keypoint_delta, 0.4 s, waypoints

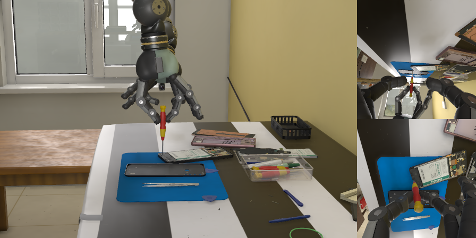R -34 251 1125, 11 99 -5, 98 -10 15, 6, tips 0 -12 144, 23 78 145, 0 11 146, -23 78 145. L -33 263 1324, 4 71 -71, 100 0 5, 29, tips 0 24 129, 23 -102 129, 0 -23 131, -23 -103 129. Base. Camera 1051, 0 22 97, 100 0 0

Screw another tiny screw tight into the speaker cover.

R504503508496499503476500471t500518492i500501500m500471484r500500500 L501499499503502502494502502t500500500i500501501m500500500r500500500 B500500499
